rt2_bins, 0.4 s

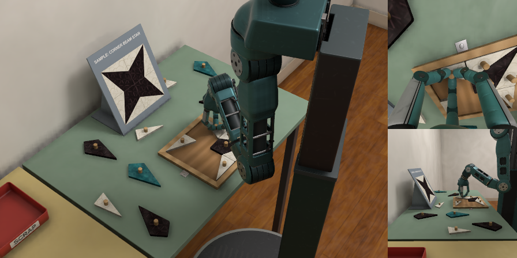R 228 -205 30, 0 0 -100, -37 93 0, 7, tips 0 -13 151, 9 5 150, -10 6 150. Base. Camera -107 1075 1290, 22 -68 -69, -95 -31 0

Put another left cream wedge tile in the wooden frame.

0 128 128 128 128 128 128 236 128 113 136 146 138 140 110 138 140 128 128 128
